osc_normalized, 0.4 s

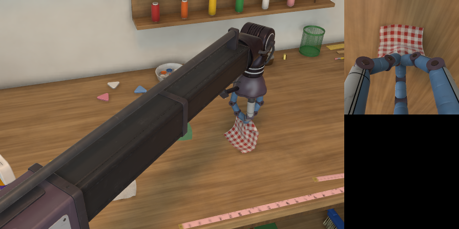R 973 -97 883, 0 0 -100, 86 50 0, 0, tips 0 -9 144, 5 3 142, -8 3 142. Camera 84 -362 1580, 69 39 -60, 49 -87 0

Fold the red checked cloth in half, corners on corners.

[-0.001, -0.001, -0.174, 0.000, 0.000, 0.000, 0.65, 0.000, 0.000, 0.000, 0.000, 0.000, 0.000, 0.000, 0.000, 0.000]
